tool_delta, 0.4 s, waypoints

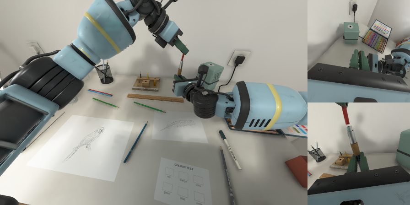R 114 243 436, -23 9 97, 97 1 22, 10. L 118 123 428, 76 63 17, 23 -1 -97, 6. Base. Camera 368, 0 68 73, 100 0 0

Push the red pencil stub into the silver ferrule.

R500500500500500500490 L501500504500484500494 B500500500
